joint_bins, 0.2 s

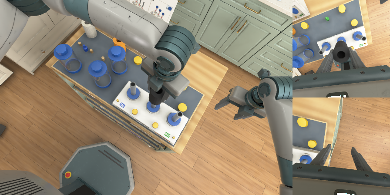R joints 84 47 -83 84 86 -92 32, 679 -360 133, 0 0 -100, 8 -100 0, 75. L joints 105 5 -96 92 105 -85 76, 548 -90 241, 0 0 -100, -18 -98 0, 52. Torso joints 796. Base. Camera 350 -139 785, 28 13 -95, 55 -83 5

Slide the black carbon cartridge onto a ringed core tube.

128 128 128 128 128 128 128 149 125 128 126 129 125 130 129 84 128 128 128 128
